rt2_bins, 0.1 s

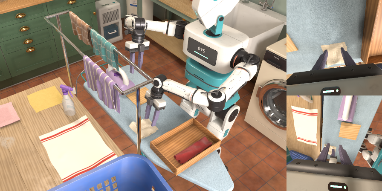R 447 -202 1131, 22 12 -97, -97 8 -21, 39. L 501 -15 916, 22 -2 -98, 14 99 1, 56. Base. Camera 1276 843 2102, -49 -58 -66, -76 65 -1

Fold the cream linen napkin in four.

0 128 128 128 128 128 128 177 136 135 130 128 135 131 143 128 128 128
